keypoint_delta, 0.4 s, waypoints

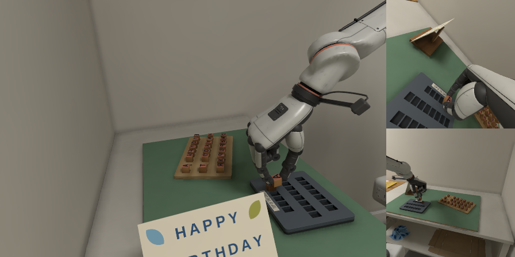R 167 351 594, 7 98 20, -98 10 -16, 6, tips 21 45 176, 23 81 178, 9 64 90, -14 60 80, -31 59 72. Base. Camera 431, -3 34 94, 100 9 0

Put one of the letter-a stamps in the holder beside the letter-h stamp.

R499517497492500500504499503t502520494i503481493m500499500r500500500l501500500 B500500500
